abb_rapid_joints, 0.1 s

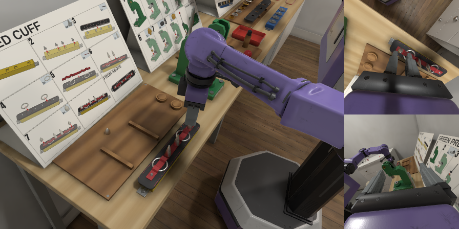R joints 126 39 35 88 61 -73 96, 563 -84 276, 2 100 -7, 98 -3 -22, 94. L joints 152 82 23 120 64 98 -162, 413 374 79, 0 0 -100, -24 97 0, 24. Torso joints 685. Camera 303 857 574, 23 -67 -71, -91 -41 10
T_ROB_R: MoveAbsJ [126.1,39.0,35.4,87.9,61.3,-72.9,96.1], vmax, fine, tool0;
T_ROB_R: g_MoveTo 94.0;
T_ROB_L: MoveAbsJ [152.0,81.5,22.6,119.8,64.1,97.6,-162.5], vmax, fine, tool0;
T_ROB_L: g_MoveTo 24.0;
Set_torso [685.0];

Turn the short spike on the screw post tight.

T_ROB_L: MoveAbsJ [155.4,84.3,22.9,118.0,61.3,103.8,-157.4], vmax, fine, tool0;
